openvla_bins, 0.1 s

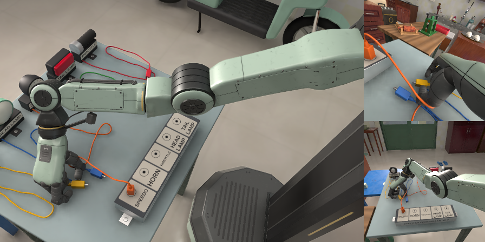R -291 178 832, 18 62 77, -27 78 -56, 17, tips 22 31 129, 23 81 130, 8 52 90, -14 49 80. Base. Camera 827, 13 -55 -83

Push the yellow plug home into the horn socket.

128 128 128 128 128 128 39 128 128 128 128 128 128 128 128 128 128 128 128 128 128 128
